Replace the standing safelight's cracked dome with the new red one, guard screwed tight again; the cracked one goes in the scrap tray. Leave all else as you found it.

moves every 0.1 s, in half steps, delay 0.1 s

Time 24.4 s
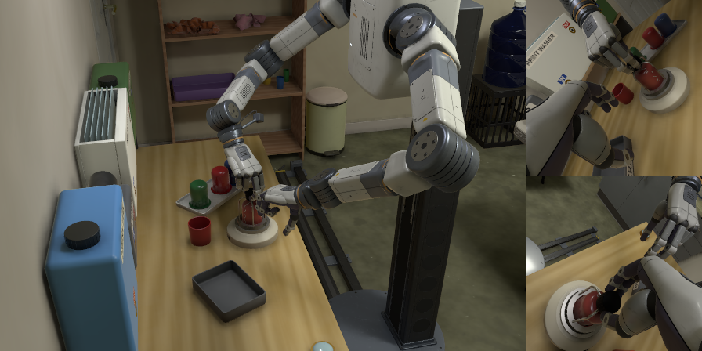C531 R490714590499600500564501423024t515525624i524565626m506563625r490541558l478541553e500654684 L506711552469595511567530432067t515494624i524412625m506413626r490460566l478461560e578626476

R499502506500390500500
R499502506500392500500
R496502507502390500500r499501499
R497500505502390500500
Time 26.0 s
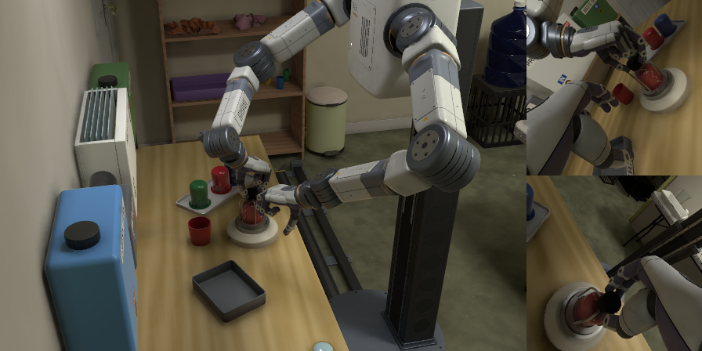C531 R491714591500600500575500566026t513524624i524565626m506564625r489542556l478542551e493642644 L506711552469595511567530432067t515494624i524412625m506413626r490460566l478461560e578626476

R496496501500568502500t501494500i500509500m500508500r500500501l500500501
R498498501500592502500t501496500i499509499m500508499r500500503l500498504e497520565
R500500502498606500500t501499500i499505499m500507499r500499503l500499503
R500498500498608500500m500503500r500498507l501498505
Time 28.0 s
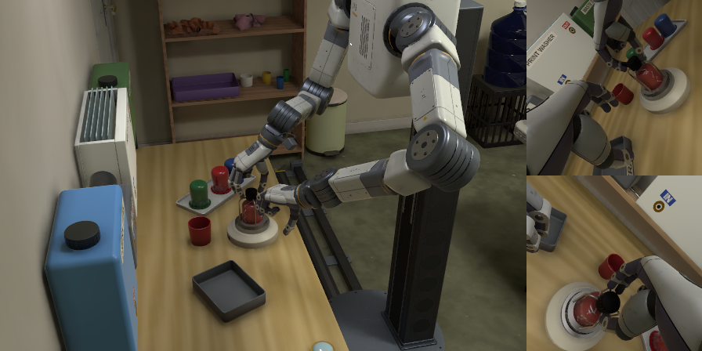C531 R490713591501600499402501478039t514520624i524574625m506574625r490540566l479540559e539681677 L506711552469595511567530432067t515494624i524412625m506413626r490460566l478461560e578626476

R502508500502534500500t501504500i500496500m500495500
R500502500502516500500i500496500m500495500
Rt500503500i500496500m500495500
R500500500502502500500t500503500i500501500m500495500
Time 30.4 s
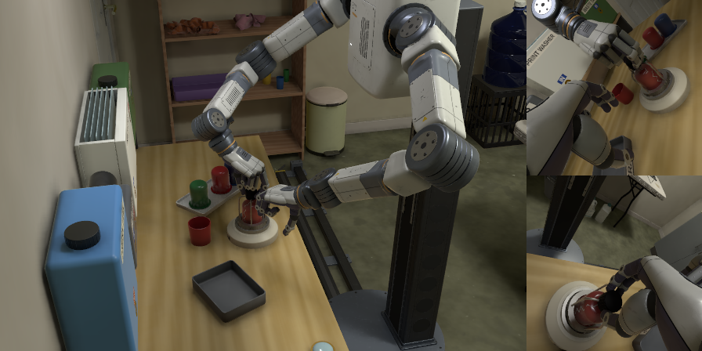C531 R490714591500600499598500481025t515526624i524566624m506566625r490542556l478542551e494649667 L506711552469595511567530432067t515494624i524412625m506413626r490460566l478461560e578626476

R498500501502398500500t501510498i499497500m500492497r500501499
R498500501502416500500e497474434
R498500501502434500500t501511498i500496499
R498496501500448502500t501513497i500495499m500491497
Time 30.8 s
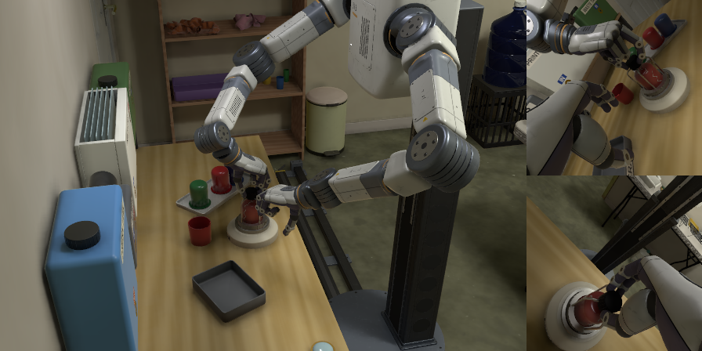C531 R490714591500600500588500547025t515526624i523567625m506565625r490543556l478542551e493644650 L506711552469595511567530432067t515494624i524412625m506413626r490460566l478461560e578626476

R498496501500468502500t501515496m500490496
R500498500500486500500t501513497m500491497
Rt500512497i499496499m500492497
Rt500511498i499497499m500493498
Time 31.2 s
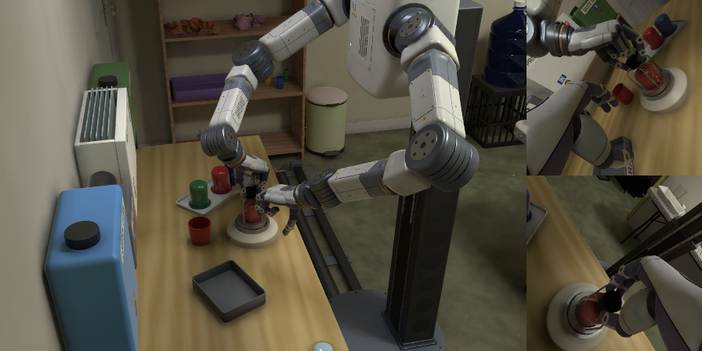C531 R490714591500600500577500564025t516526624i524566625m506565625r490543556l478542551e493642645 L506711552470595511567530432067t515494624i524412625m506413626r490460566l478461560e578626476

hold
R500496498t500513497i499495499m500492497
R500486500t500511497i500496499
R500470500t500512497i500495499
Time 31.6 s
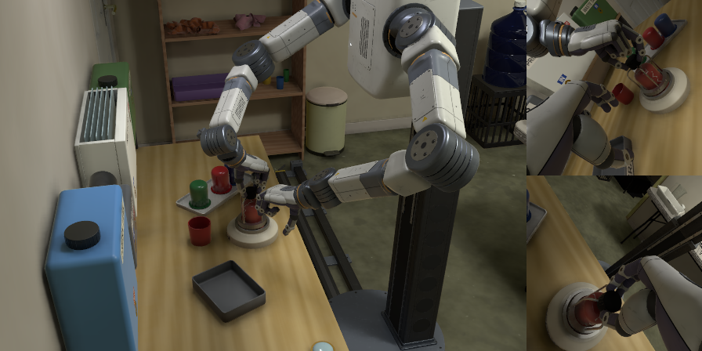C531 R490713591500600500577500564025t516526624i523567625m506565626r490543556l478542551e493642645 L506711552469595511567530432067t515494624i524412625m506413626r490460566l478461560e578626476

R500456500t500511497i500496499m500493497e483474510
R500444500t500512497i499496499m500492497e477458511
R500438500t500513497i499495499e475450509
R502440500t500515496m500491497e476446507
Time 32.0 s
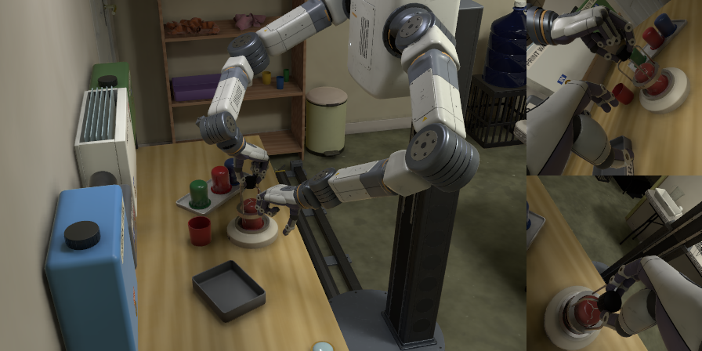C531 R490703591500600500577500564025t516526624i524567625m506565625r490543556l478542551e490637647 L506711552469595511567530432067t515494624i524412625m506413626r490460566l478461560e578626476

R502450500t500516495i499494498m500490496e481456504
R500464500
R500480500
hold
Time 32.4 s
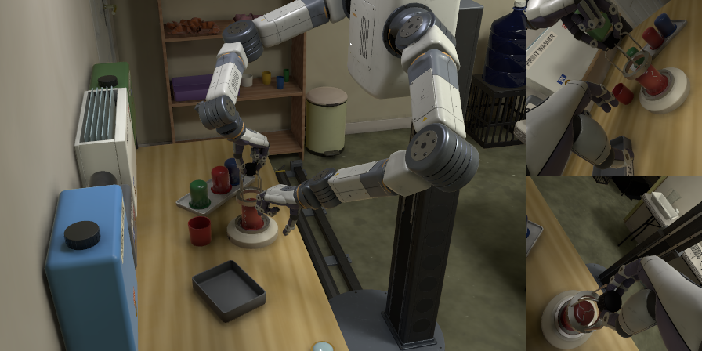C531 R490694591500600500577500564025t515526624i524566625m506565625r490543556l478542551e486628648 L506711552469595511567530432067t515494624i524412625m506413626r490460566l478461560e578626476

R500498500
hold
hold
R500500516500504500500 L494500517t500501500i500499500m500498500
R500500535500510500500 L485502538
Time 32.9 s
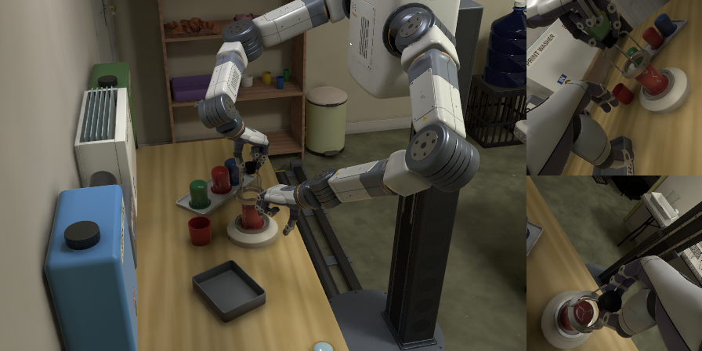C531 R490694591500600500577500563025t515526624i524566625m506565625r490543556l478542551e486628648 L506711552469595511567530432067t515494624i524412625m506413626r490460566l478461560e578626476

R499500564500518500500 L475504564
R500498584500524500500 L466504584
R501500599500528500500e495498614 L463504596
R503500601498530500500e503494618 L462504600
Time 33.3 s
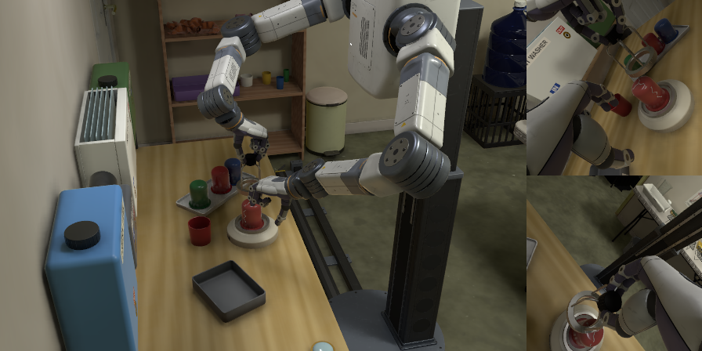C531 R490694605499600500585500552025t515526624i524566625m506565625r490543556l478542551e484629662 L500712566470595511567530432069t515495624i524411625m506411626r490460566l478461560e567632480

R502502603500532498500e513496620 L462504598
R502504603500532498500e522498616 L464504590
R502506603500530500500e528494614 L473504572
R502508603500530500500e536490609 L480502549
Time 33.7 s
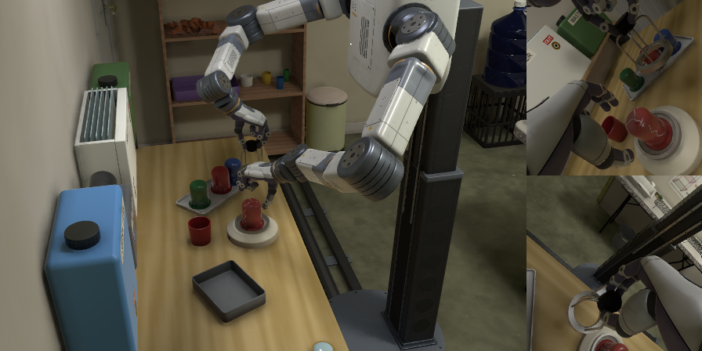C531 R490695627500600500595500531025t515526624i524566625m506565625r490543556l478542551e486628688 L492713586470595511567529432069t515495624i524411625m506411626r490460566l478461560e550640491

R502510603500530500500e543488605 L492500525
R503512601500530498500e549486598 L498500508
R503514601500530498500e554484593
R503516601502530500500e556482585
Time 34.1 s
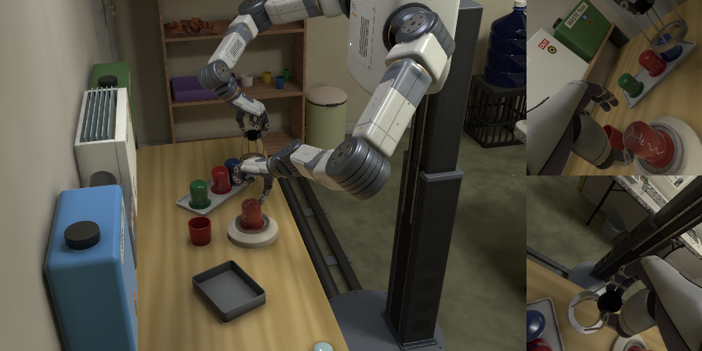C531 R491697649500600500600500510025t515526624i524566625m506565625r490543556l478542551e495625710 L490713591470595511567529432069t515495624i524411625m506411626r490460566l478461560e545643496

R502516597502528500500
R500516588500526500500
R500512570500520500500
R501508548500514500500
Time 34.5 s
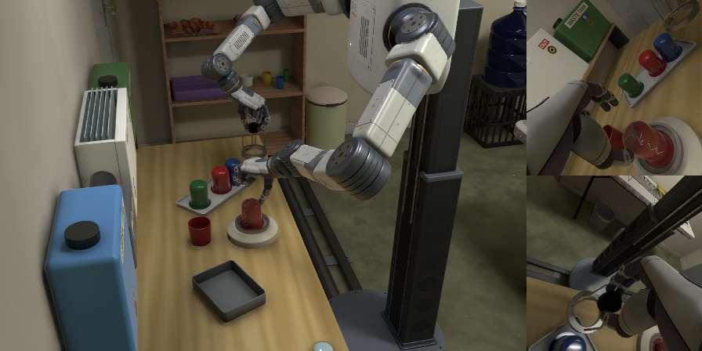C531 R491701668500600500599500490025t515526624i524566625m506565625r490543556l478542551e507622726 L490713591470595511567530432069t515495624i524411625m506411626r490460566l478461560e545643496

R501502523
R501500506
hold
hold
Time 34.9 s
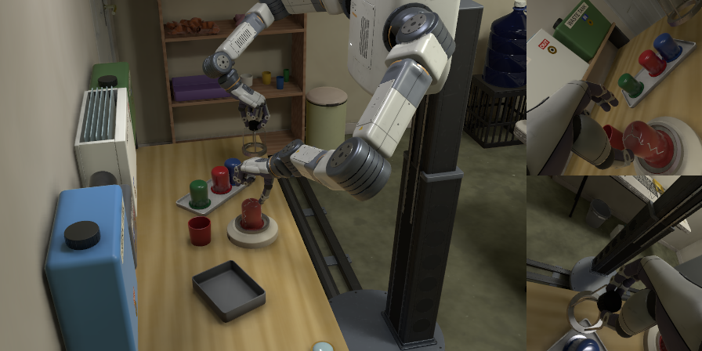C531 R491702673500600500599500485025t515526624i524566625m506565625r490543556l478542551e511621730 L490713591469595511567530432069t515495624i524411625m506411626r490460566l478461560e545643496

hold
L500516500498502500500
L498534500
L498548500e505524514
